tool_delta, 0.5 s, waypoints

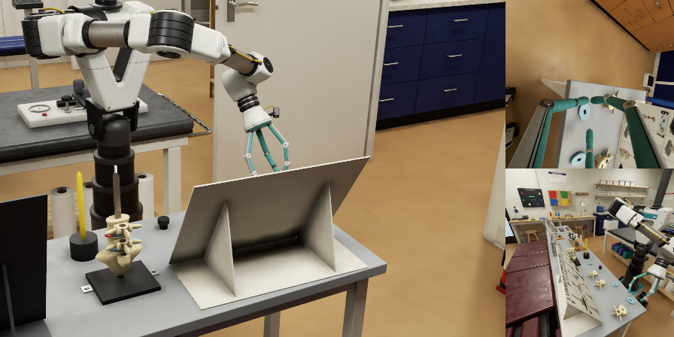R 104 791 1767, 43 81 -40, 9 -47 -88, 45, tips 0 -8 199, 7 5 199, -60 35 199. Base. Camera 849, 1 40 92, 100 -4 0

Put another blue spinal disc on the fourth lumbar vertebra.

R478500543500502499501i500500500m500500500 B500500500
